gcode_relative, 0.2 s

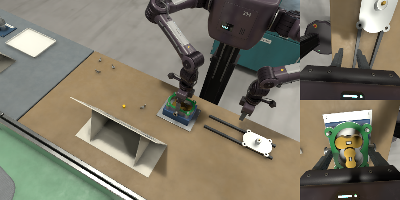R 477 -81 100, 0 0 -100, -100 1 0, 95. L 384 221 92, 0 0 -100, 100 0 0, 35. Base. Camera 1259 100 1088, -56 -26 -78, -48 87 5

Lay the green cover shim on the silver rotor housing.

T1 G91 G1 X0.6 Y0.2 Z0.0 A0.0 B0.1 C-0.4 S109.8
